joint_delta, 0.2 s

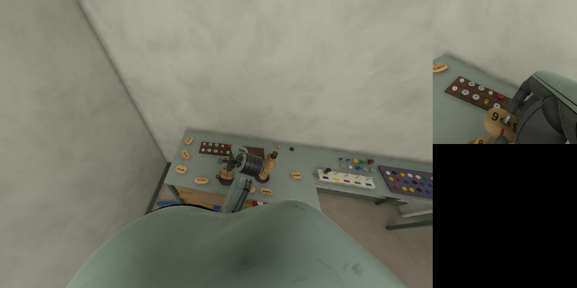R joints 68 1 135 22 -101 -1, 332 -338 224, 19 15 -97, 63 -78 0, 23, tips 22 27 129, 22 85 130, 8 53 82, -14 50 72. Torso joints 695. Base. Head -40 54. Camera 86 -47 886, 46 -38 -80, -64 -77 0

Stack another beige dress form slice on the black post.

R509470465513554479485t501504500i500498500m500500499r500500499 B500500500
